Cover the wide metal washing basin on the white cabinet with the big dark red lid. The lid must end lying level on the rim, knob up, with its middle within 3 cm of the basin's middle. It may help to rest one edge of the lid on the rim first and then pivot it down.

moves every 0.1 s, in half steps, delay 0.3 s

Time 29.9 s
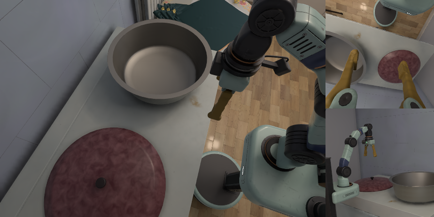C564 R533594307500600500467500405100e573561289

hold
R494504498500504503500
R485512493502512504497
R475520487502522507500
R464526480503532513496
R457532477500542516500
R454536474497548519500
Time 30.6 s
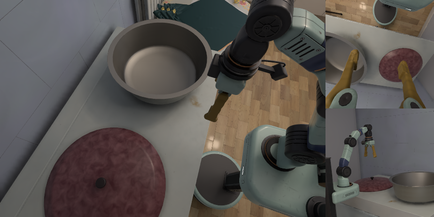C564 R531596306499600501464500407099e573561289

R454536474496550520500
R455534476493552520497
R455532476492552519500
R455532476490552521500
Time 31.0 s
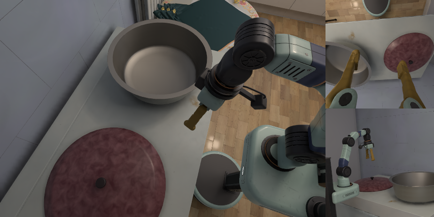C564 R521604300488599503435495424095e575560286

R457530477488552521500
R460530477485550521497
R460530477482550521500
R460530477480548520500
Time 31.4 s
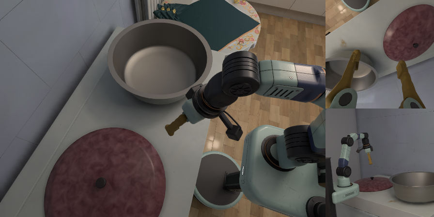C564 R513610296477597505415483450092e576560284

R458530478478548520500
R455532476475546521497
R454532474471544522500
R454534474466542521500
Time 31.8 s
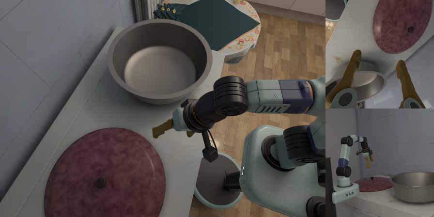C564 R503617290464593504407464492089e575560283

R452536470462536520500
R447538466458530519497
R445540467455526517500
R445542467452522514500
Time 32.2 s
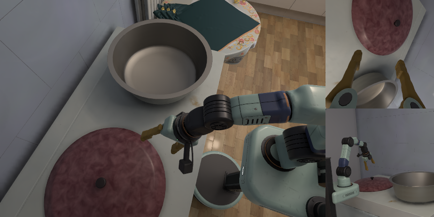C564 R495624285452588499415454526086e572561282

R443540468452524514500
R445536472453530513497
R449534473455534510500
R451534474460536508500
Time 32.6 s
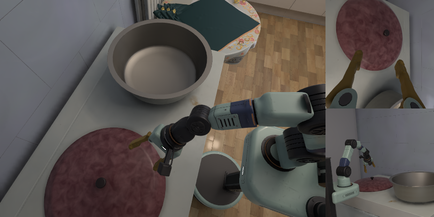C564 R483633277441579482428459556083e564565284

R450534476463536510500
R448534478467532511500
R448534478470530514497
R444538476473526517500
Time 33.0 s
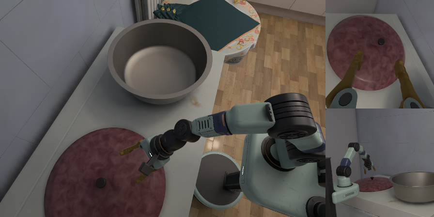C564 R472641271431567474447478582080e555572284

R444540479477522518500
R453534484484514516500
R466524490491506514500
R481512495497502510500
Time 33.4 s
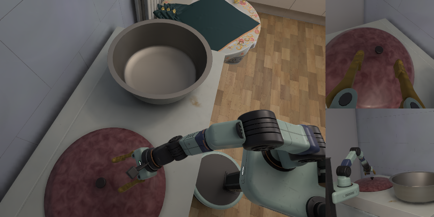C564 R461649266420555476468495595077e546582280

R493502499500500506497
hold
hold
hold
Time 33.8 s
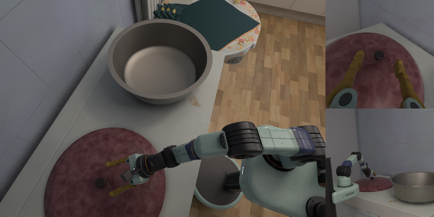C564 R454655263414546477474500597077e541593278

hold
hold
hold
R488508498499500502497
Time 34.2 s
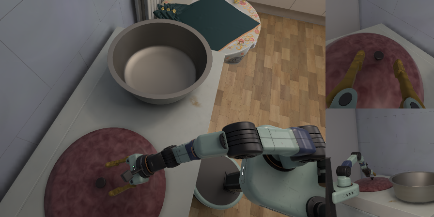C564 R453655263414545477474500597074e541593278

R475520495499500502493
R465530492499502502500
R459536489497502503497
R461534491
R467528493499500502496
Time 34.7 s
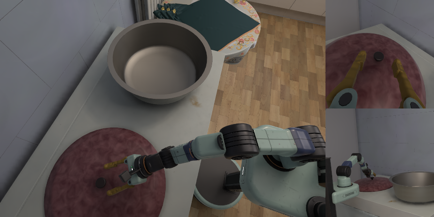C564 R451657262414545477474500597067e540596278

R475520495
R484514497
R491506498502500501500
R497502500
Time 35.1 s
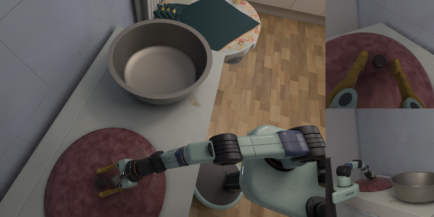C564 R443664260413543477475501597060e537611277

hold
R500500500500500500460
R500500500500500500460
R500498500500500500460
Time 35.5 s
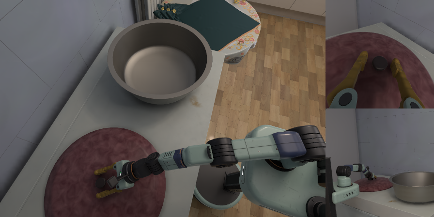C564 R441666260413543477475500597060e538618277

hold
hold
R500500500500500500460
hold
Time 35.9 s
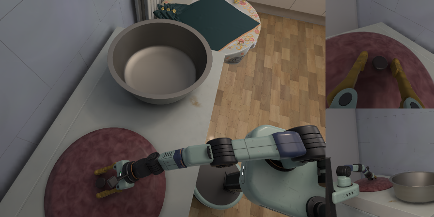C564 R441666260413543477475500597059e538618277

hold
hold
hold
hold
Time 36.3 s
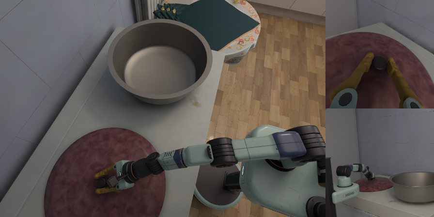C564 R441666260413543477475500597033e538618277

hold
R500486500
R500470503
R500442503
R505420507499502502500
R510402513
R510392522502504501500
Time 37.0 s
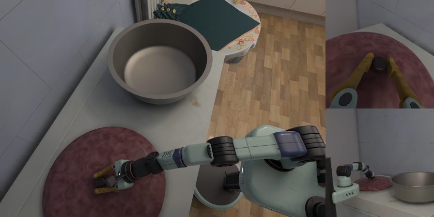C564 R440662260413544477475500597032e537614277

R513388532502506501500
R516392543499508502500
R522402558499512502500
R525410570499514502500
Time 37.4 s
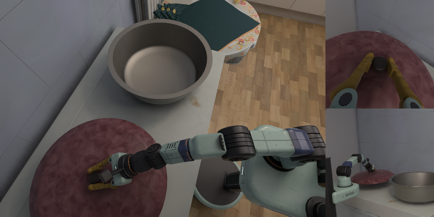C564 R442642263413544479477500597032e539597278

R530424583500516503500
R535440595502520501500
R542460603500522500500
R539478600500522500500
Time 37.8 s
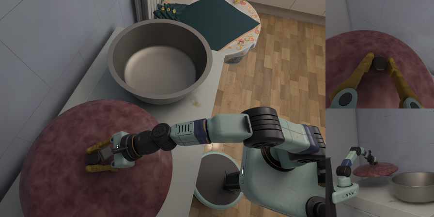C564 R446625274411543485484501599032e547581282

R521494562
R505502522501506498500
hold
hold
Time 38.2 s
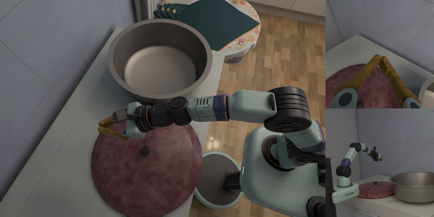C564 R455615296409542499499500600000e554573287

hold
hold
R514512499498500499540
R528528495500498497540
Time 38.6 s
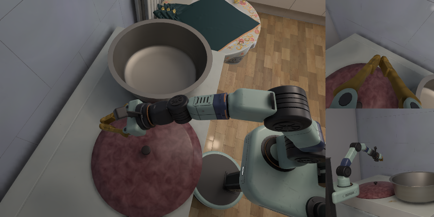C564 R455615296410543500500500600000e555572288

R543540492501498496540
R558550494501498493540
R568558494499498492540
R575562492499498492531
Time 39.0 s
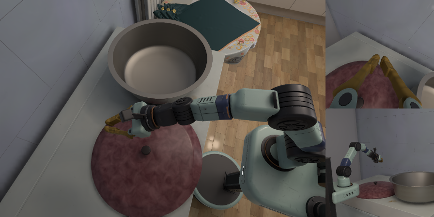C564 R457618296410544500500500600004e556571288

R576564491501498490500
R574562489501496490500
R573564488499494492500
R570566488499494492500
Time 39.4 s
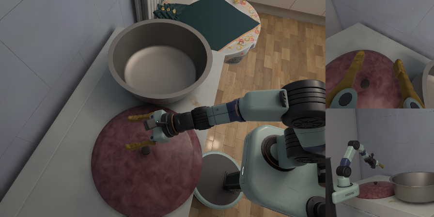C564 R473631294413548499499500600075e561568288

R559566489500492494500
R543562489501492496500
R523552491500492497500
R508540491
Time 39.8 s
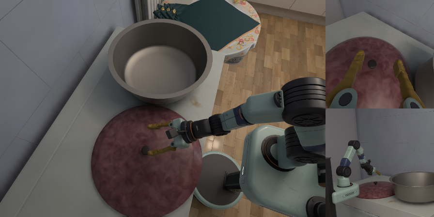C564 R487643293415553496496500600075e561567289

R502524494
R501508498
hold
hold
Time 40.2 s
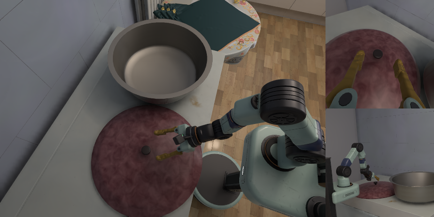C564 R493655291416554492491500600075e555573292

hold
R488510498500498500496
R474522497500496500493
R463532495500496500500
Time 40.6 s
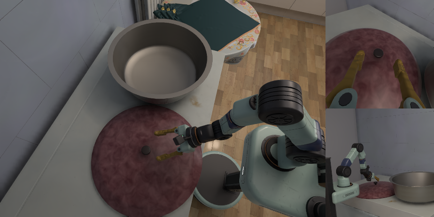C564 R493655290416554492491500600075e554574292

R458536494500496500489
R460534495500496500500
R467528496500498500496
R477520496
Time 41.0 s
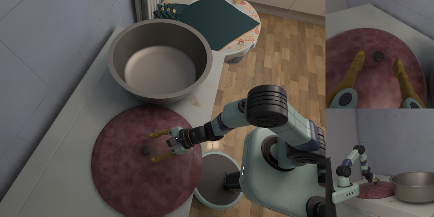C564 R488659290416554490488500599073e550578292

R486514498
R493506499
hold
hold
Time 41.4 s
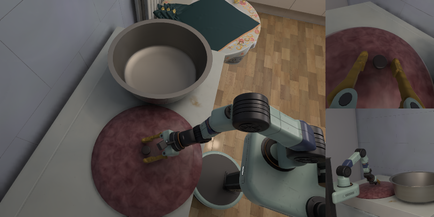C564 R481665289417554489487500599060e546585292

R502500501500498500460
R502500501500498500460
R499500502500500500460
hold
R500500500
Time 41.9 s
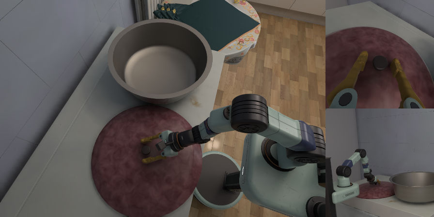C564 R480666288417554489487500599060e545586292

R500500500500500500460
R500500500500500500490
R500500500500500500490
R500500500500500500490
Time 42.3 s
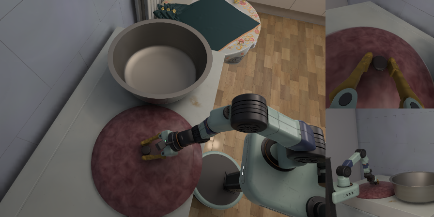C564 R480666289417554488486500599033e545586292

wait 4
R500486497
R499470492
R498450475500496500500
R498436456499490502500
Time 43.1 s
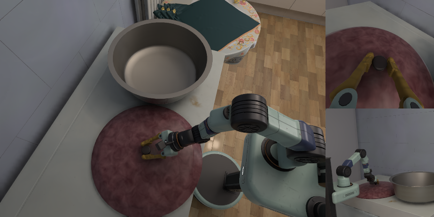C564 R480666288417554489486500599033e545586292

R496424439499482502500
R494416430500478503500
R492406438500482503500
R495398456499486502500
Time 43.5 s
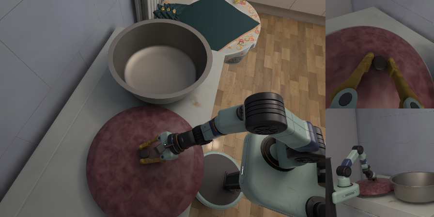C564 R479656282418555485482501598032e549579288

R498388480
R502386504500500503500
R502394528500508503500
R504410551500512503500
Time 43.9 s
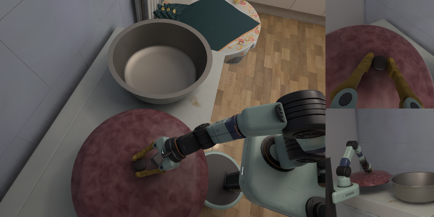C564 R478639271420555476471501596032e559568283

R507446582500520503500
R511478606499528502500
R512494617500532500500
R515498619500532500500
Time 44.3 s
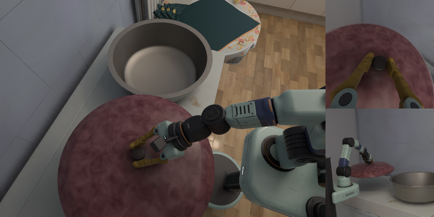C564 R479616277419554480476500597032e571561283

R516498618502530501500
R517498616502530501500
R519498618500530500500
R518498619500530500500
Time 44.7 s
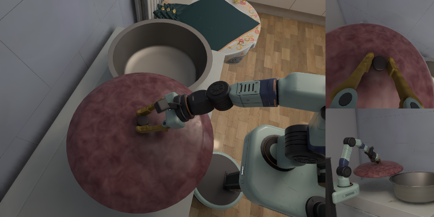C564 R481615302416554497498501600032e574561287

R518498619503530500500
R519498618503528500500
R517496616500526500500
R517496616500526500500
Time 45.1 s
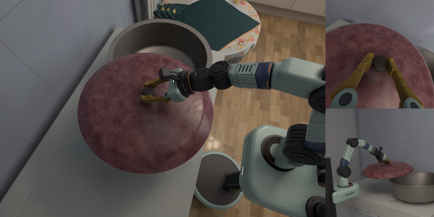C564 R484615326417554515518501598032e573562292

R519496618502526501500
R519496618502524501500
R520496616502524501500
R520498616502526501500
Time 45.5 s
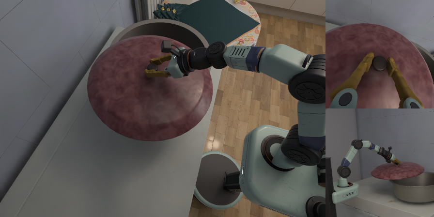C564 R487616351422555529536501593032e570566300

R518502606502528501500
R516504597503528503500
R514506580503524503500
R513510566502518501500
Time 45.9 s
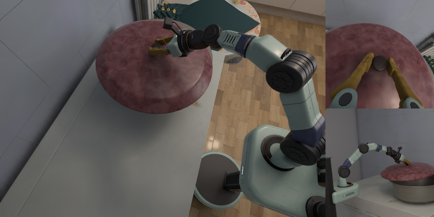C564 R491616375428555542551501586032e566574311

R511512549502514501500
R509512533502510501500
R506506518
R503500505
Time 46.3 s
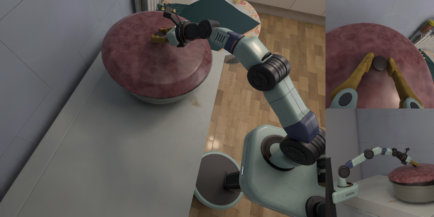C564 R493619391435554553564501577032e563585319

hold
hold
hold
hold
